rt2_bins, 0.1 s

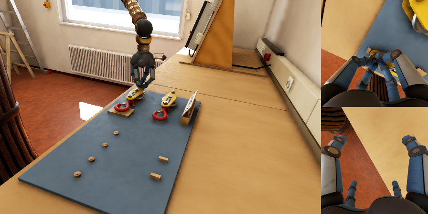R 352 -669 1253, 1 -1 -100, 17 -99 1, 195, tips 0 -110 179, 109 0 179, 0 109 179, -109 0 179. L 559 356 1026, 1 0 -100, 93 -37 1, 10, tips 0 18 177, 4 -14 171, -14 -11 175, -9 13 174. Base. Camera 770 -603 1416, -9 88 -47, 99 15 8

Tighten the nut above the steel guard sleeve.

0 128 128 128 128 128 128 0 128 128 128 128 128 128 128 128 128 128 128 128 128 128 129 128 128 128 255 128 134 132 133 124 132 124 121 134 121 132 133 128 128 128
